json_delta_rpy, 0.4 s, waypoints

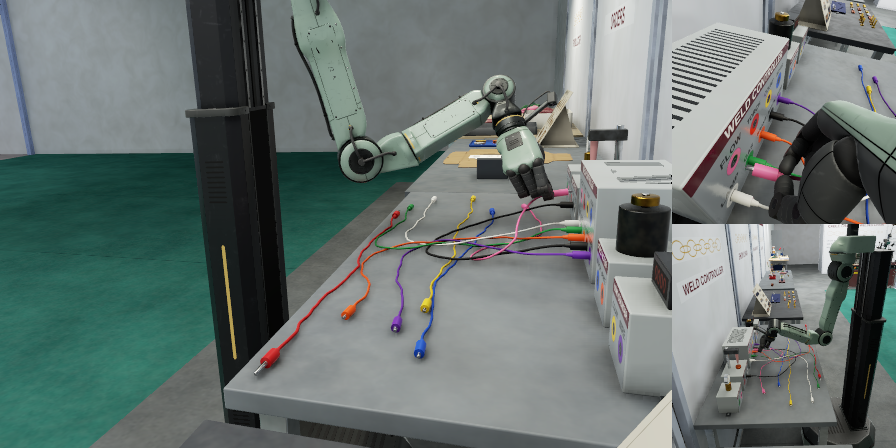R 578 -8 97, 44 6 -90, -14 -98 -13, 0, tips 22 43 129, 25 63 131, 8 53 78, -14 51 69. Base. Camera 410 -1217 364, -23 94 -25, 97 23 -5

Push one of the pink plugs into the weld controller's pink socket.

{"arm": {"position": {"x": 5.1, "y": 0.2, "z": -0.1}, "rotation": {"roll": 0.5, "pitch": 0.0, "yaw": -1.2}, "thumb": {"thumb_x": 1.1, "thumb_y": 4.3, "thumb_z": -2.1}, "index": {"index_x": 1.0, "index_y": -3.0, "index_z": -2.0}, "middle": {"middle_x": 0.0, "middle_y": -0.2, "middle_z": 2.9}, "ring": {"ring_x": 0.0, "ring_y": -1.2, "ring_z": 2.8}}}
